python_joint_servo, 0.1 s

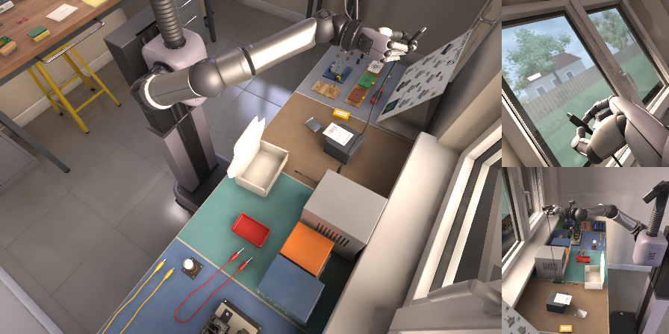R joints 123 0 79 58 37 59 -17, 681 120 607, 82 57 -5, 57 -81 12, 2, tips 15 28 90, 16 48 91, 6 38 53, -8 37 46. Torso joints 808. Base. Camera 705 -504 1003, -32 40 -86, 83 56 -4
arm.servo_j([2.153, 0.002, 1.379, 1.014, 0.642, 1.032, -0.289])
arm.gripper.move(0.002)
arm.move_thumb(0.015, 0.028, 0.090)
arm.move_index(0.016, 0.048, 0.091)
arm.move_middle(0.006, 0.038, 0.053)
arm.move_ring(-0.008, 0.037, 0.046)
torso.move(0.808)
base.move(0.000, 0.000, 0.000)

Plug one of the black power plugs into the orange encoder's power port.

arm.gripper.move(0.000)
arm.move_thumb(0.016, 0.034, 0.088)
arm.move_index(0.016, 0.043, 0.088)
